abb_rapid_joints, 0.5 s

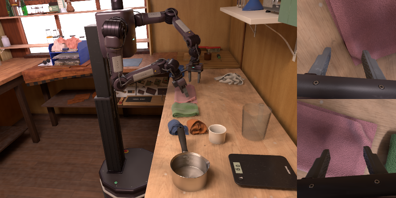R joints -7 -4 -30 107 48 -77 -42, 449 -58 934, 35 13 -93, 35 -93 0, 60. L joints 95 20 -126 81 -57 9 36, 522 125 951, 0 0 -100, -90 44 0, 55. Torso joints 874. Base. Camera 404 -1392 1514, -13 90 -42, 99 11 -7
T_ROB_R: MoveAbsJ [-6.6,-4.2,-29.8,107.3,48.1,-77.0,-42.1], vmax, fine, tool0;
T_ROB_R: g_MoveTo 60.2;
T_ROB_L: MoveAbsJ [94.5,19.6,-125.6,80.9,-56.8,9.3,36.3], vmax, fine, tool0;
T_ROB_L: g_MoveTo 55.3;
Set_torso [874.5];
Set_base [0.0,0.0,0.0];

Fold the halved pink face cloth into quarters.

T_ROB_R: MoveAbsJ [-2.7,1.5,-43.0,106.2,62.2,-76.7,-33.7], vmax, fine, tool0;
T_ROB_L: MoveAbsJ [95.4,15.9,-128.0,80.2,-54.1,11.6,20.4], vmax, fine, tool0;
T_ROB_L: g_MoveTo 58.3;
Set_base [0.0,0.1,0.0];
